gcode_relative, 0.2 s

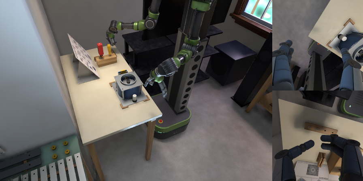R 422 -531 899, 0 1 -100, -34 94 1, 14, tips 0 -16 130, 12 15 130, -12 15 131. L 402 341 1040, 0 0 -100, 50 -86 1, 126, tips 0 75 146, 12 -74 146, -12 -74 147. Base. Camera 857 1047 1867, -29 -64 -71, -91 41 1

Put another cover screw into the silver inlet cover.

T1 G91 G1 X0.6 Y0.3 Z-25.5 A0.2 B-0.2 C-0.1 S14.8
T2 G91 G1 X0.0 Y0.0 Z0.0 A0.0 B0.0 C0.0 S125.5
